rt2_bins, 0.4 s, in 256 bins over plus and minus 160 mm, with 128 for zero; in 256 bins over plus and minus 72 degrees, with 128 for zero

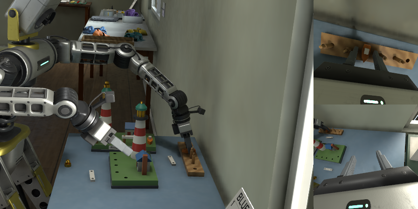R 461 -362 254, 62 44 -65, 58 -82 0, 60. L 625 234 39, 30 6 -95, 21 -98 0, 44. Base. Camera 680 -1564 728, -10 96 -28, 99 13 6

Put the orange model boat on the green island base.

0 128 128 128 128 128 128 116 128 128 128 128 128 128 225 128 128 128
